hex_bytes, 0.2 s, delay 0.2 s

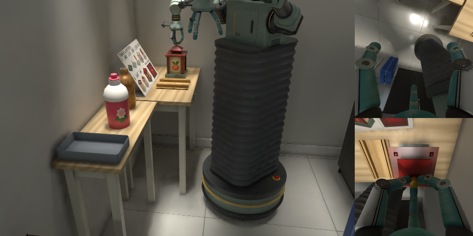R -14 481 2126, 0 100 0, 65 0 76, 16, tips 0 -16 145, 14 8 144, -14 7 144. L 102 263 1339, 0 100 0, -59 0 81, 142, tips 0 82 147, 71 -41 147, -71 -41 147. Base. Camera 1465, -1 45 89, 100 2 0

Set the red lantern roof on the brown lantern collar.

7FC7F487F800800800FDE800800800800800800800800800800800800800800800000800800800800800800800800800800800800
